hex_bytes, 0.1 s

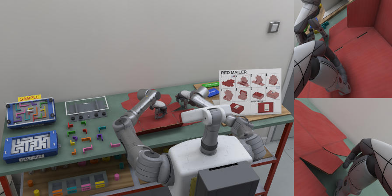R 247 1263 1741, -17 97 20, -60 -26 75, 16, tips 16 28 122, 17 74 124, 7 47 80, -11 44 71. L 104 1273 1602, 0 100 0, -90 0 -45, 0, tips 19 -43 119, 21 -52 119, 7 -48 68, -11 -47 60. Base. Camera 1274, 1 57 82, 100 -1 0

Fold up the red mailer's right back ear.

87D83C8147FE8087E5D75800800800800800800800800800800800800800800800800800800FFF800800800800800800800800800800800800800800800
